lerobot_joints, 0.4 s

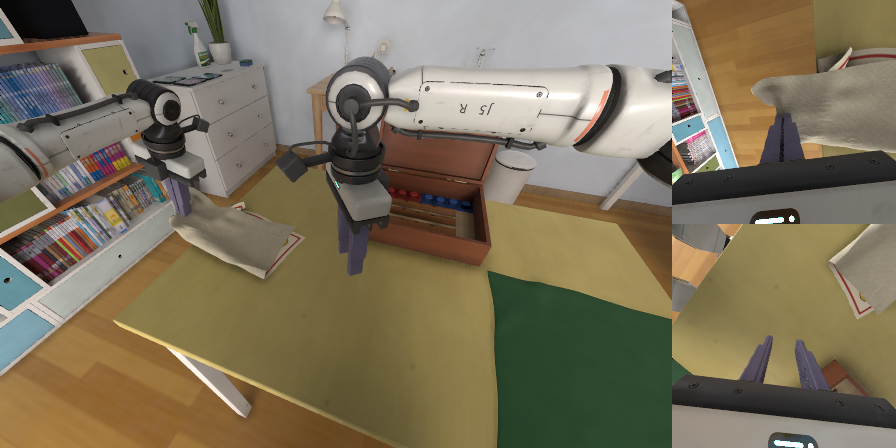R joints 105 16 -95 92 -76 89 -32, 442 -25 97, 0 0 -100, 96 28 0, 40. L joints 93 32 -93 50 78 -90 -1, 637 372 46, 9 24 -97, -33 -91 -25, 2. Torso joints 216. Base. Head 0 42. Camera 154 0 432, 74 0 -67, 0 -100 0
{"right_j1.pos": 104.7, "right_j2.pos": 16.4, "right_j3.pos": -94.8, "right_j4.pos": 91.5, "right_j5.pos": -75.6, "right_j6.pos": 88.9, "right_j7.pos": -32.1, "right_grip.pos": 31, "left_j1.pos": 92.8, "left_j2.pos": 31.7, "left_j3.pos": -92.6, "left_j4.pos": 50.3, "left_j5.pos": 77.8, "left_j6.pos": -90.3, "left_j7.pos": -1.5, "left_grip.pos": 2, "t1.pos": 216.0, "forward.pos": 0.0, "left.pos": 0.0, "turn_left.pos": 0.0, "pan.pos": 0.0, "tilt.pos": 41.9}

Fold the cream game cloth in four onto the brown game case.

{"right_j1.pos": 103.4, "right_j2.pos": 6.6, "right_j3.pos": -95.0, "right_j4.pos": 81.6, "right_j5.pos": -76.2, "right_j6.pos": 85.4, "right_j7.pos": -17.6, "right_grip.pos": 31, "left_j1.pos": 92.7, "left_j2.pos": 31.7, "left_j3.pos": -92.6, "left_j4.pos": 50.3, "left_j5.pos": 77.8, "left_j6.pos": -90.3, "left_j7.pos": -1.5, "left_grip.pos": 0, "t1.pos": 216.0, "forward.pos": 0.0, "left.pos": -0.1, "turn_left.pos": 0.0, "pan.pos": 0.0, "tilt.pos": 41.9}
